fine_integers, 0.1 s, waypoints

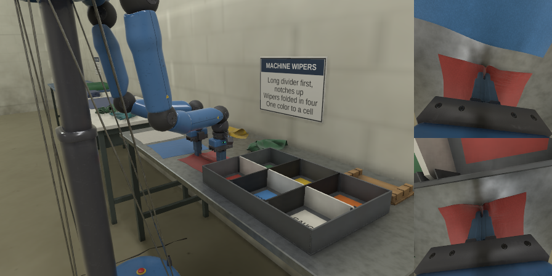R 425 -100 21, 1 1 -100, -100 -2 -1, 3. L 419 92 21, 0 0 -100, 100 2 0, 3. Base. Camera -264 -1117 512, 50 82 -29, 85 -53 -5
42550,-10039,2055,-22394,21920,-6,317,41923,9154,2106,21977,22441,-20,274,0,0,0

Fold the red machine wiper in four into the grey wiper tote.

42516,-10084,6274,-22371,21988,70,398,41850,9259,6265,21937,22478,-31,383,-3,-13,1
